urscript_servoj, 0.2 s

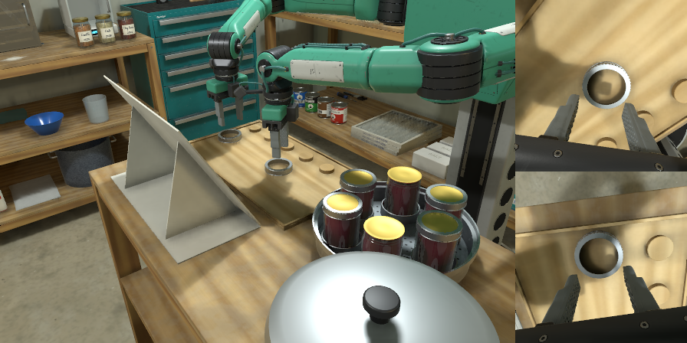R joints 96 63 -107 101 -89 78 -57, 571 -400 854, -1 0 -100, -100 -6 0, 53. L joints 87 -5 -95 72 89 -85 23, 574 -156 854, -1 1 -100, -81 -59 0, 53. Torso joints 566. Base. Camera 1136 624 1326, -47 -74 -49, -83 56 -5
servoj([1.6796, 1.1059, -1.8701, 1.7566, -1.5594, 1.3643, -0.9897]) # right
rq_move(132) # right
servoj([1.5190, -0.0793, -1.6663, 1.2547, 1.5525, -1.4770, 0.3990]) # left
rq_move(133) # left
set_torso([0.566])
set_base([0.000, 0.000, 0.0000])

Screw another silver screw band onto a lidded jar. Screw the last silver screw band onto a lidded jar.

servoj([1.6622, 1.1199, -1.8802, 1.7401, -1.5767, 1.3395, -1.0947]) # right
servoj([1.5012, -0.1059, -1.6800, 1.2256, 1.5335, -1.4476, 0.4782]) # left
set_base([0.000, 0.000, -0.0004])
